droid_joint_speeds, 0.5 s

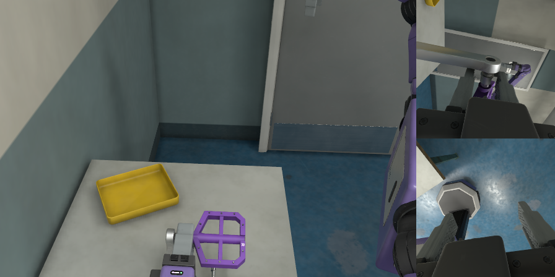R joints 168 43 36 68 57 164 115, 425 -404 433, 0 0 -100, 0 -100 0, 94. L joints 141 100 47 97 13 -85 34, 468 373 252, 33 -94 -4, 1 -4 100, 34. Torso joints 617. Base. Camera 256 780 811, 31 -74 -60, -92 -39 1

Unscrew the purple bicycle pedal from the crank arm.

[0.00, 0.00, 0.00, 0.00, 0.00, 0.00, 0.00, 0.00, 0.14, -0.81, 0.22, -0.06, -0.72, -1.07, 1.38, 0.64, 0.000, 0.000, 0.000, 0.000]
